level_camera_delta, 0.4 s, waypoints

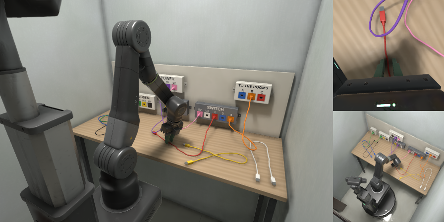R 2 539 861, -18 96 22, 79 0 62, 21. Base. Camera 555, -1 39 92, 100 2 0

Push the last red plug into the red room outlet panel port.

R500500500500500500479 B500500500
